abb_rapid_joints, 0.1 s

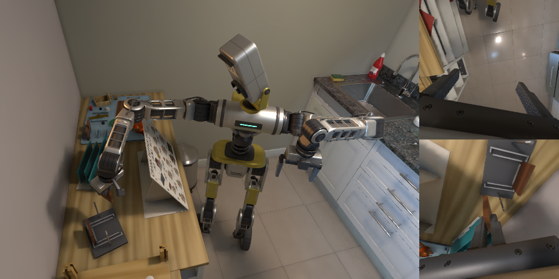R joints 111 64 -114 74 -95 98 -57, 452 -517 191, -13 -27 -95, 90 -43 0, 8. L joints 133 45 -102 108 -56 98 -117, 363 174 344, 0 0 -100, 0 100 0, 110. Torso joints 477. Base. Camera 1045 -104 1047, -75 -5 -66, -13 99 8
T_ROB_R: MoveAbsJ [110.9,63.7,-113.6,74.0,-94.7,97.9,-57.2], vmax, fine, tool0;
T_ROB_R: g_MoveTo 8.3;
T_ROB_L: MoveAbsJ [132.8,44.8,-102.3,108.2,-55.9,98.3,-117.3], vmax, fine, tool0;
T_ROB_L: g_MoveTo 110.0;
Set_torso [476.6];
Set_base [0.0,0.0,0.0];

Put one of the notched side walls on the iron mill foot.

T_ROB_R: MoveAbsJ [110.9,63.0,-112.9,74.7,-95.9,96.1,-65.3], vmax, fine, tool0;
T_ROB_R: g_MoveTo 0.3;
